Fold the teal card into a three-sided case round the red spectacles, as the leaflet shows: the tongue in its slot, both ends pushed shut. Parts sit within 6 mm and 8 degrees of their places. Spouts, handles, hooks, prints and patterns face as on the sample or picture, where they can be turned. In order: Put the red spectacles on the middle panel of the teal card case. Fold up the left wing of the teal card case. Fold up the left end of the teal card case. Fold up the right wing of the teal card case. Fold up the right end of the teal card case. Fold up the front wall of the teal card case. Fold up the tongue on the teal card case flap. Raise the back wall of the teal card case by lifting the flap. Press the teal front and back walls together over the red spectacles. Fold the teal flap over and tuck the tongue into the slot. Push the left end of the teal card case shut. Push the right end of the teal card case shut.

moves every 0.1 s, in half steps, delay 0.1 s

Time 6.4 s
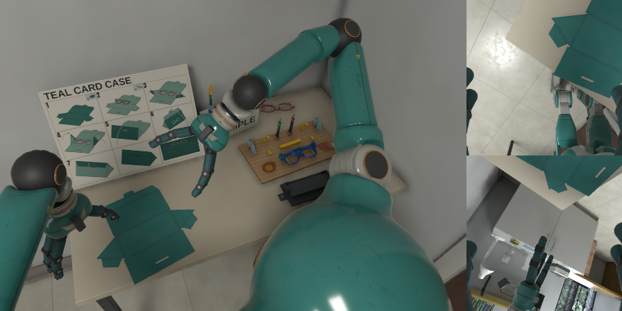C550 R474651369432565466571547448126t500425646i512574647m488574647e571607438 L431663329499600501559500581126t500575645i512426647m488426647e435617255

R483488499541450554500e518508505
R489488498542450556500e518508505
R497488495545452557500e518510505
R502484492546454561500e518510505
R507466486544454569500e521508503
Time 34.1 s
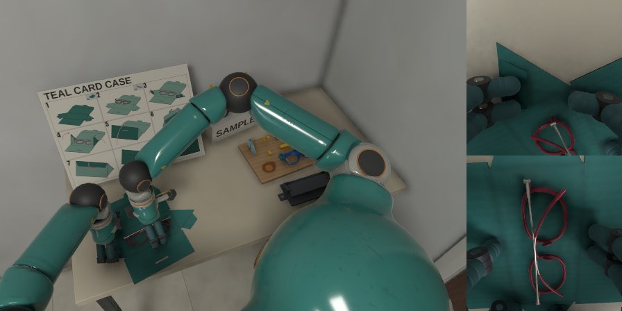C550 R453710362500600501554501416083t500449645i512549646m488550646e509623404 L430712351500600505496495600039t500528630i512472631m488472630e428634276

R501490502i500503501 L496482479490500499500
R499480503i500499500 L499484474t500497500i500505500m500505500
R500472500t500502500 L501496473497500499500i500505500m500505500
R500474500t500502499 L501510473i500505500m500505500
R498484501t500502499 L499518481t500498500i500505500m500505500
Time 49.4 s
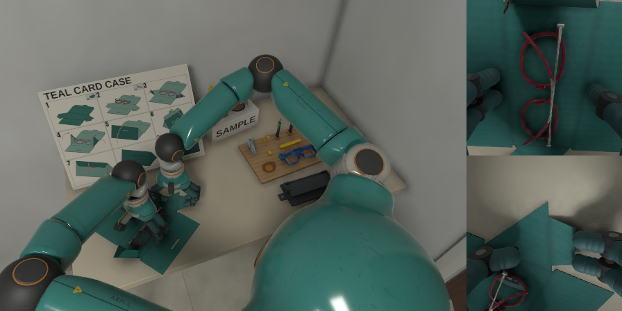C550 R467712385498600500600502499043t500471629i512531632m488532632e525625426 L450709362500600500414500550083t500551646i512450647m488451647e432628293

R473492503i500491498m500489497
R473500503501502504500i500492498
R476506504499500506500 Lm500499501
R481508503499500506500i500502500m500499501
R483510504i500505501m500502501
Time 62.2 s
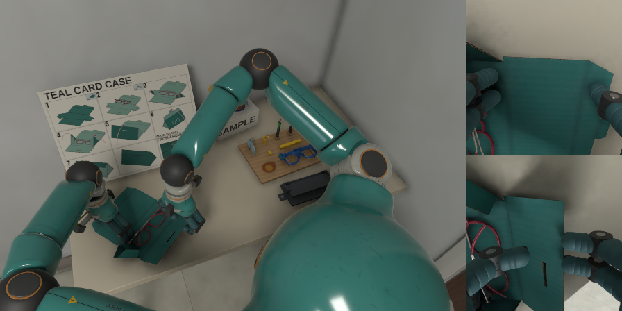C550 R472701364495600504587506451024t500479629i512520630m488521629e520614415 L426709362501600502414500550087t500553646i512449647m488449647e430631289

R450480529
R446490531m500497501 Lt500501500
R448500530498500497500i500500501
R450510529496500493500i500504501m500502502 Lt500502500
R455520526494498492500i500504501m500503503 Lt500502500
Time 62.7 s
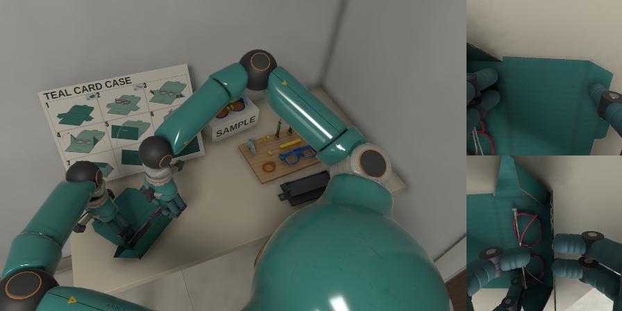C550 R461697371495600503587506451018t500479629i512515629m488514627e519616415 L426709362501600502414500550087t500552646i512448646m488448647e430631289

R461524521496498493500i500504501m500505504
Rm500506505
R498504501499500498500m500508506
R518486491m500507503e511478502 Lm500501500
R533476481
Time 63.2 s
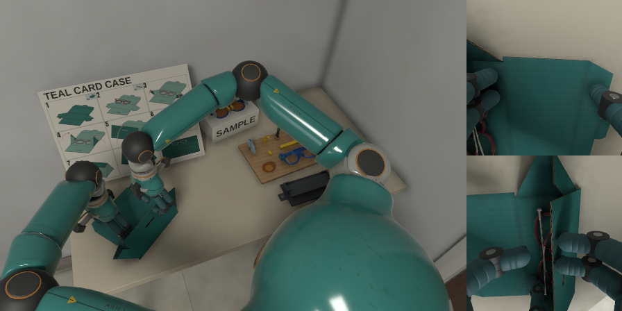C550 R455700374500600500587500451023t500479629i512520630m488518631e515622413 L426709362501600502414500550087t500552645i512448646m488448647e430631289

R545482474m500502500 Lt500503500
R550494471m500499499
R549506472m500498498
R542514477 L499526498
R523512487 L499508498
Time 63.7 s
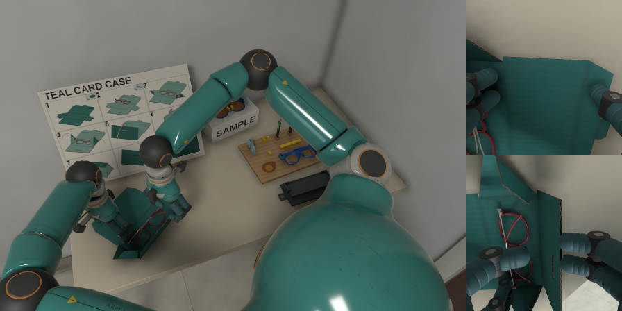C550 R467697367500600500587500451024t500479629i512520630m488521631e520615415 L426709362501600502414500550087t500553645i512448646m488448647e430631289

R505504497m500499500 L499492498
L499488498i500501501
Lt500499500i500500499
Lt500498500m500499500
R500502500 Li500499499
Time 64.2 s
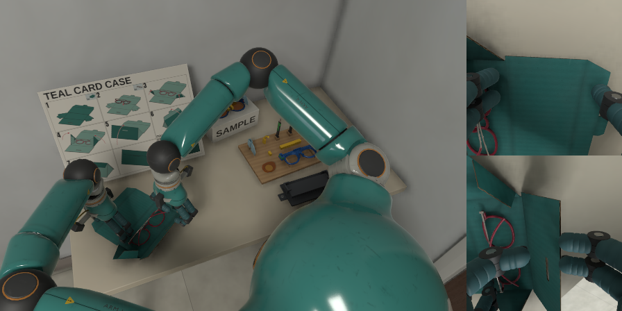C550 R470698366500600500587500451024t500479629i512520630m488520631e521615416 L426707361502600501414501551089t500555645i512450647m488449647e430630288

hold
hold
R493488507t500491501i500509500m500509500 L496494505t500491499i500509498m500508499
R483478518t500486504i500517507m500517507 L493486512t500488494i500512493m500512494
R466480532498500501500t500484509i500515508m500515508 L493486519499500498500t500489494i500513491m500512493
R448492544496500501500t500487509i500510507m500511507 L493492522t500493493i500513486m500514485
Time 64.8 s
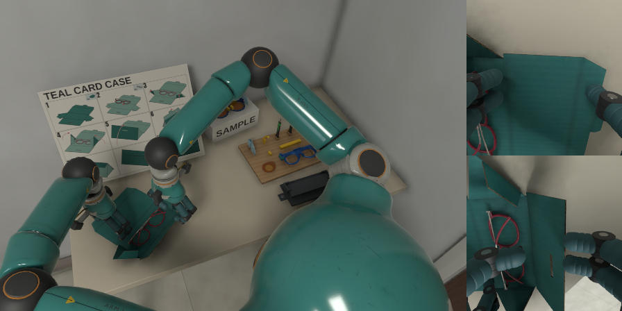C550 R468696367500600500587500451037t500472631i512527632m488527632e521614416 L425706362502600502414501551074t500546644i512456644m488455645e431630289

R432510553492500503500i500506505m500507505 L492498524496500498500t500493492i500511490m500512489
R422524557491500504500 L491502526496500498500t500488493i500500501m500500501
R420536553489500505500 L490506528498500497500t500488496i500503501m500503502
R424542548489500505500e472554490 L492508527498500497500t500501500i500502498m500502497
R438544541493500504500 L493510529t500499496i500502495m500502494
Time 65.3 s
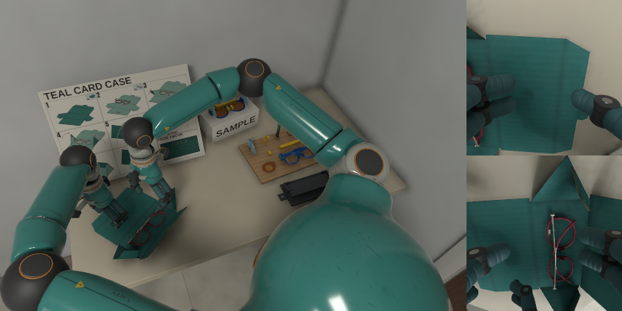C550 R450699380499600493587498451063t500459640i512539641m488540641e517625417 L423705369504600499414504551046t500530633i512467636m488466637e432632297

R453542534495500503500 L493510529497500499500t500502496i500500496m500500495
R468540524 L493510529496500498500t500499497i500501499m500502499
R481534515 L492510527498500497500t500499499
R488526508 L492514524498500497500t500498500
R493520504 L494516521m500501500
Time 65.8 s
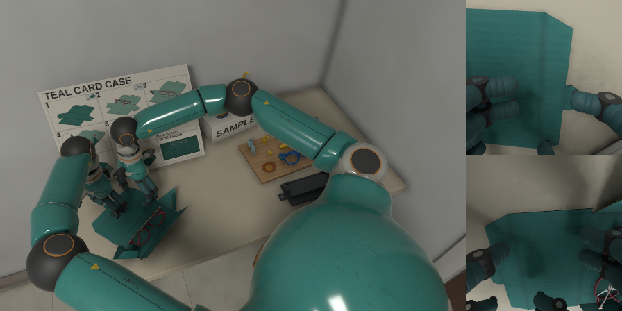C550 R438710388497599488587497452063t500459640i512539641m488540641e511636413 L420708377507600496414508550042t500530630i512471631m488472631e436637309

R497518502 L494520516
R500520500 L493520512
Rt500498501 L494522506
L495520503
Rt500497502 L497514502499500498500
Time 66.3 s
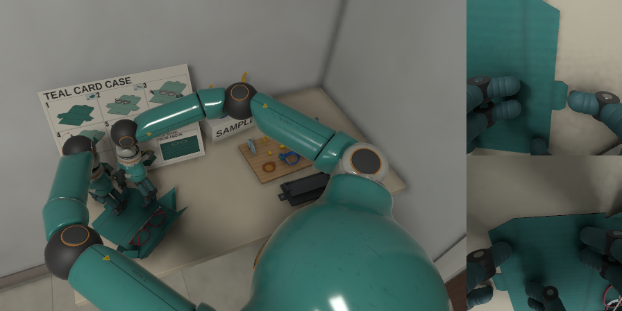C550 R437712389496599488587498451062t500461639i512540640m488540641e511637413 L419712380507600496414508550040t500529630i512472631m488472631e438641313

hold
hold
R503524501499500498500t500496502i500499501 L503504498t500502502
R503526501 L506502494
R503528501499500498500 L511504491t500502502
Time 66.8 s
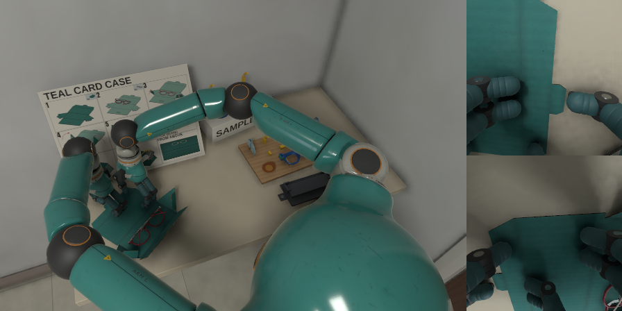C550 R437712389495599489587499451062t500461639i512540640m488540641e511637413 L419713380507600496414509550040t500529629i512472631m488472631e438641313

Rt500495502i500499502 L513504491
L512504492
L507504496t500497500
Rt500494502 L505504497t500494499
Ri500499503 L503502498t500493499
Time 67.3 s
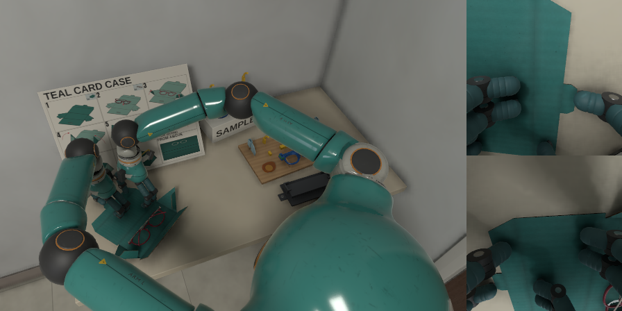C550 R437712389495599489587499451062t500461639i512540640m488540641e511637413 L421712379507600496414508550046t500535631i512472631m488472631e437640311

L503500498498500501500t500491498
L505498497499500503500
Rt500493502 L507496496501500502500t500490497
L507496496501500502500t500489496
L510498493501500502500t500488496
L512500492501500502500t500487495
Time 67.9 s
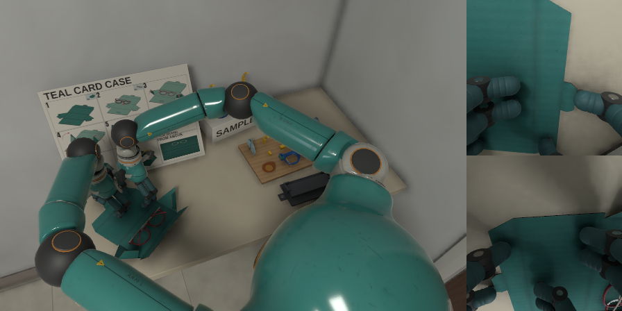C550 R438712388496599489588498452062t500461639i512540640m488540641e511637413 L421711379504600497414505550045t500534631i512472631m488472631e436638309

Rt500492502 L513506491t500489497
L507506496
L505506497499500498500t500499500
L503508498498500497500t500502501
L502510499496500493500t500504502
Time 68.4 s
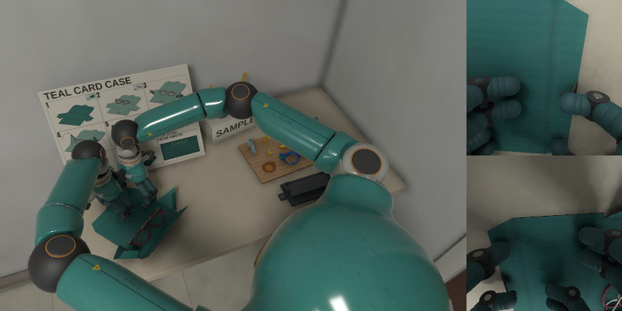C550 R438711388495599489588499452063t500460640i512539641m488540641e511637413 L424711377503600498413504550032t500521627i512472631m488472631e435637306

R499526503i500501503 L500512500496500493500t500505502
R498512501 L497510502497500495500t500507503
R498498501 L497506502t500507503
R500496500t500494501i500502502 Lt500506502
Rt500498500 Lt500505502
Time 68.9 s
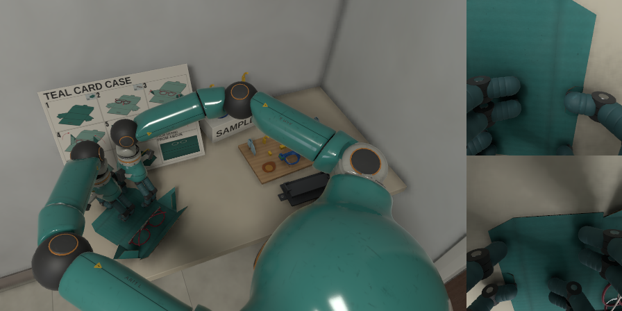C550 R438711389496599489587498452067t500455641i512539643m488540641e511637413 L425712377507600495414509550037t500526628i512472631m488472631e436639308

Rt500504499i500501499 Lt500505502
Rt500506499i500500498
R500498500t500501504i500505504m500505506
R500484500t500491505i500512504m500511505 L498500501
R500464500m500511504 L497498502
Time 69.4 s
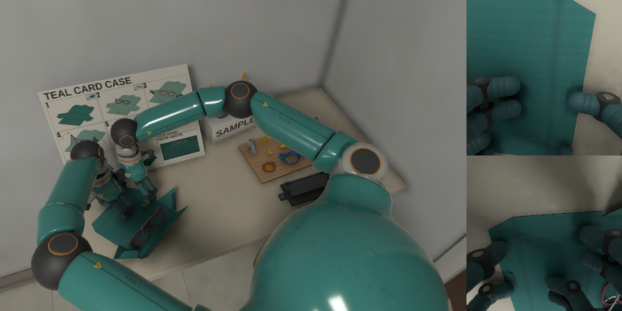C550 R438711388496599488587498451067t500457641i512541643m488542643e511636413 L425712377507600495414509550041t500530629i512472631m488472631e436638308

R509450496501500497500 L496494505
R521444488498498494500 L496492505
R536442478497498488500 L494492506t500500501
R551446468496498483500 L491494504t500498500
R568458457495496482500e517462508 L487496499t500497499
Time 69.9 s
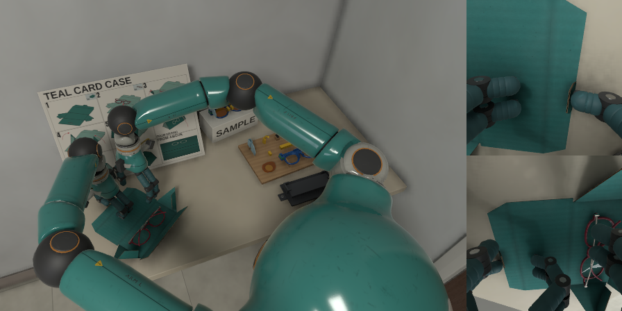C550 R442698386501599487587493452088t500447646i512552647m488552647e513629414 L424710378507600495414509550043t500532631i512472631m488472631e436638309

R577470449494496480500 L482498495
R580482447496498483500 L479500487
R579494445498498489500 L481506482
R573508447 L484512479
R564522452 L489516481
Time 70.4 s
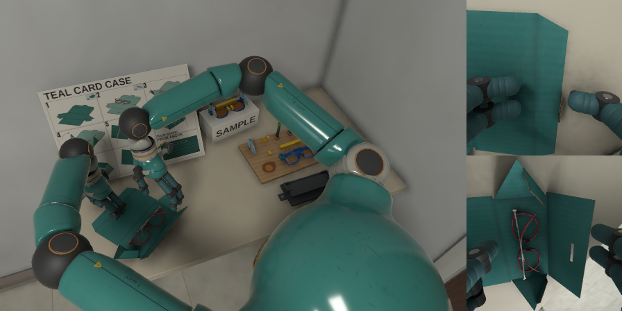C550 R464690372515598485587480454088t500447646i512552647m488552647e520620419 L419710375507600495414509550040t500529630i512472631m488472631e435639307

R550534464 L492516481
R534542475 L494514487
R519542485 L496510493
R508538494
R503524498 L499506496t500501501
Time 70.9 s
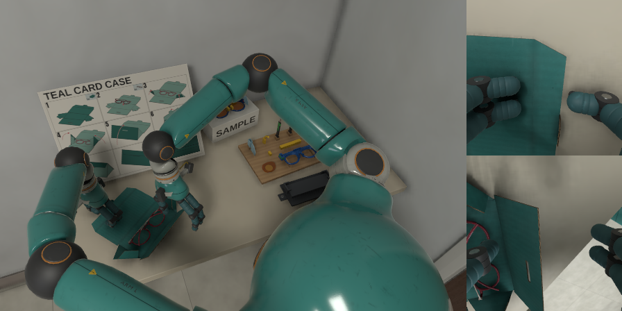C550 R475700364515598484587479454088t500447646i512552647m488552647e521623421 L417713372507600496414508550039t500528629i512472631m488472631e434639304

hold
hold
Lt500502502
R498502501
R494516499 L501504497
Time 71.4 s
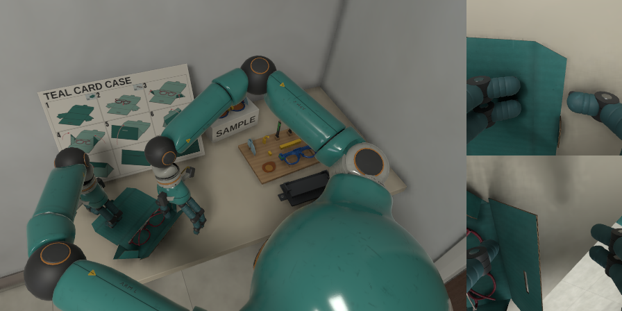C550 R475702364515598484587479455088t500447646i512552647m488552647e521623421 L417713372507600496414508550039t500528629i512472631m488472631e434639304

R493530497500502500500e491508494 L502504496t500502502
R496534498 L503504493t500502502
R497528499 L503504493
R500522500 L504506495
R500520500t500499500 L504506495
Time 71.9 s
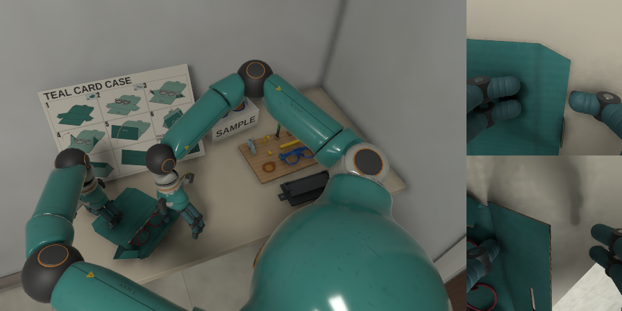C550 R474708364514598484586480454086t500448645i512552647m488552647e519626420 L418713371507600496414508550041t500530630i512472631m488472631e433639303

R502520499t500498500 L507506493t500500501
L512506492e498492494
Rt500496500 L510504493t500499501
Rt500496501 L507504496
Rt500495501 L505500497t500495500
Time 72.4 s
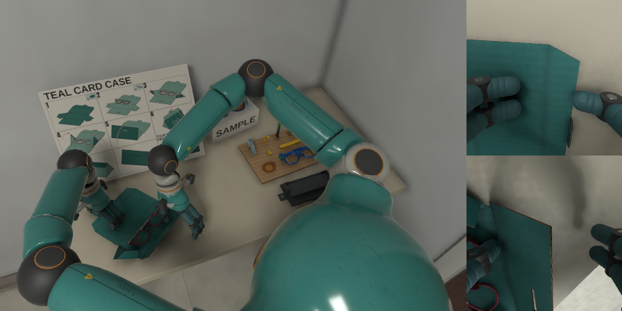C550 R474708364512598485587482453086t500449645i512552647m488552647e519625420 L419712370506600496414508550044t500533631i512472631m488472631e433637301

L505494497t500494499
Rt500494501 L505488497t500493498
L506478498t500492497
Rt500493500 L509470499t500491497
Rt500492500 L512464497t500491497
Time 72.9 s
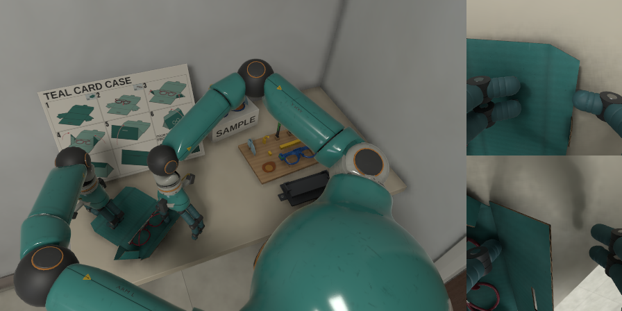C550 R474708364512598486587483453085t500449646i512552647m488552647e519625420 L420709369507600495413508549044t500533632i512472631m488472631e433636301

L519460492500502500500t500490496
Rt500491500 L527458489501502502500
L533458485501502502500t500490496
L540460481500502500500t500490496
Rt500490500 L547466476t500490497
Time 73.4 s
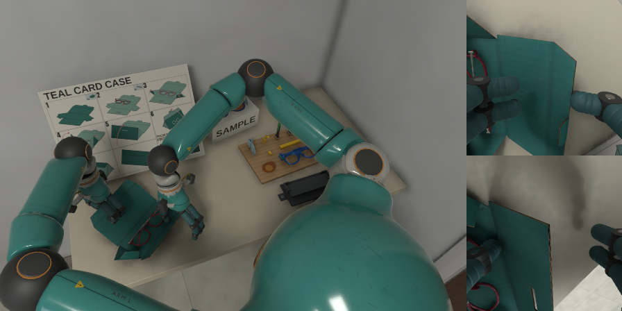C550 R474708364512598486587483453086t500449646i512552647m488552647e519625420 L424697366504600497413505550041t500530629i512472631m488472631e433628296

L552472473499500498500t500491498
Rt500490500 L547474473t500499501
L545476474t500505503
L544486473t500507503e502480477
Rt500490499 L543492474e503480479
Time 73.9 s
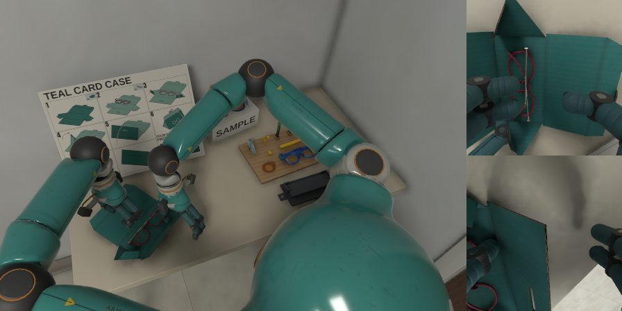C550 R474708364512598486587483453087t500448646i512552647m488552647e520625420 L439689359504600497413505550037t500526629i512472631m488472631e433621286

L536500478500500500500
L526506485501500502500t500501500
L513506491
hold
Rt500490499
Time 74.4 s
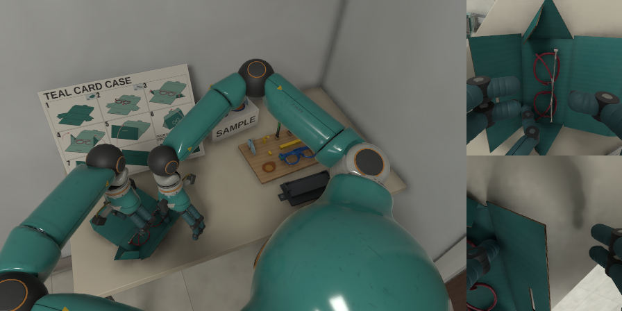C550 R474708364512598486587483453087t500447646i512552647m488552647e520625420 L445689355503600498413503550040t500529630i512472631m488472631e433619283

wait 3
Rt500489499 L497504502
L495504503
hold
Rt500489500
hold
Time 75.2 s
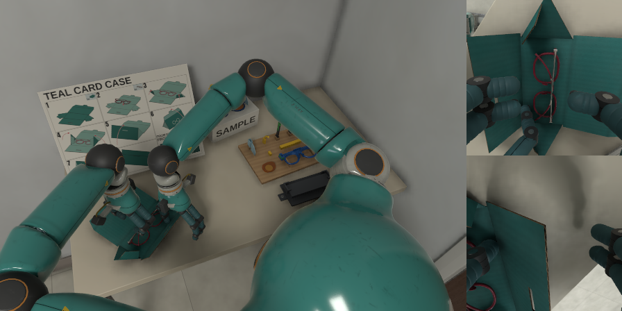C550 R474708364512598486587483453088t500447646i512552647m488552647e519625420 L445689355503600498413504550040t500529630i512472631m488472631e433619283

hold
Rt500489499 L489498505
L481496511499500498500
L467504519497500495500
L454514528496500493500
L446518531496500493500
L445520532496500493500
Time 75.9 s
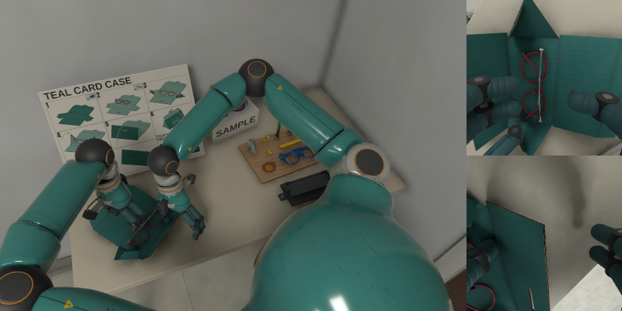C550 R474708364512598486587483453088t500447646i512552647m488552647e520625420 L439690359506600496413507550040t500529630i512472631m488472631e433621287

L443522533496500493500
L445522532497500492500
L447522533497500492500
L448526530497500495500
Rt500489498 L457538526498500497500
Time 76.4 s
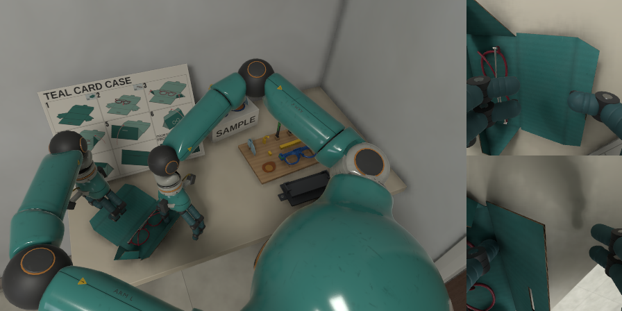C550 R474708364512598486587483453088t500447646i512552647m488552647e520625420 L424695367513599492414515549040t500529630i512472631m488472631e434629299

L467548519499500498500
L477554513
L484552508
L492542503
L496530501
